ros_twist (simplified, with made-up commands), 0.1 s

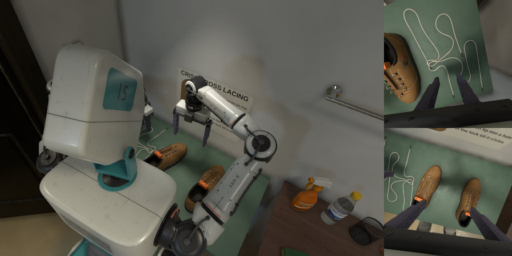R 438 -50 277, 0 0 -100, 0 -100 0, 128. L 513 248 134, 11 -1 -99, 30 95 3, 49. Base. Camera -147 -283 924, 68 27 -68, 44 -89 9

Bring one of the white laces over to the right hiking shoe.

right_twist: {linear: {x: 0.000, y: 0.000, z: 0.000}, angular: {x: 0.00, y: 0.00, z: 0.00}}
right_gripper: {position: 0.128}
left_twist: {linear: {x: 0.180, y: 0.095, z: -0.224}, angular: {x: 0.08, y: 0.30, z: -0.76}}
left_gripper: {position: 0.025}
cmd_vel: {linear: {x: 0.000, y: 0.000}, angular: {z: 0.00}}
